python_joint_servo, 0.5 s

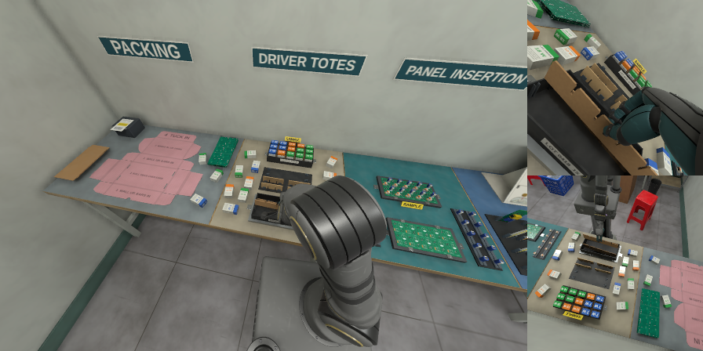R joints -68 19 -38 146 36 -20 -1, 387 133 93, 10 1 -99, 99 -2 10, 0, tips 13 35 104, 17 45 105, 3 44 105. Torso joints 541. Base. Camera 14 168 753, 62 7 -78, 12 -99 0
arm.servo_j([-1.193, 0.330, -0.658, 2.542, 0.634, -0.358, -0.020])
arm.gripper.move(0.000)
arm.move_thumb(0.013, 0.035, 0.104)
arm.move_index(0.017, 0.045, 0.105)
arm.move_middle(0.003, 0.044, 0.105)
torso.move(0.541)
base.move(0.000, 0.000, 0.000)

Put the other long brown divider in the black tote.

arm.servo_j([-1.065, 0.369, -0.550, 2.552, 0.433, -0.428, 0.130])
arm.move_thumb(0.015, 0.061, 0.090)
arm.move_index(0.016, 0.027, 0.097)
arm.move_middle(0.004, 0.035, 0.100)
